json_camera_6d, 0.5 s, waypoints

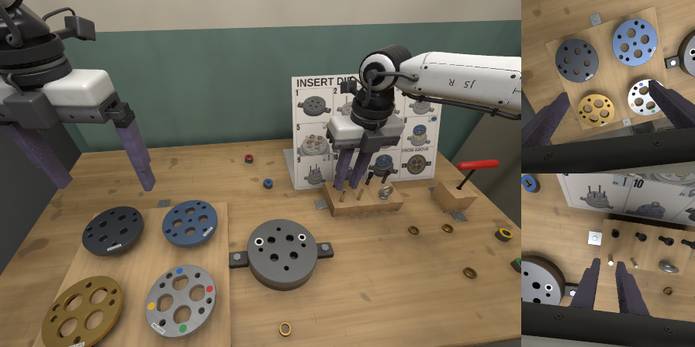R 198 21 566, 0 73 68, 99 -8 9, 26. L -247 10 388, 0 73 69, 100 3 -2, 128. Base. Camera 502, 0 -73 -68
{"right": {"position": [0.198, 0.021, 0.566], "rotation": [-0.115, -0.678, 0.726, 0.993, -0.078, 0.085], "gripper": 0.026}, "left": {"position": [-0.247, 0.010, 0.388], "rotation": [0.035, -0.686, 0.727, 0.999, 0.027, -0.023], "gripper": 0.128}, "base": [0.000, 0.000, 0.000]}

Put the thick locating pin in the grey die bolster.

{"right": {"position": [0.202, 0.033, 0.577], "rotation": [-0.115, -0.681, 0.723, 0.993, -0.077, 0.085], "gripper": 0.026}, "left": {"position": [-0.248, 0.010, 0.388], "rotation": [0.035, -0.686, 0.727, 0.999, 0.027, -0.024], "gripper": 0.128}, "base": [0.000, 0.000, 0.000]}
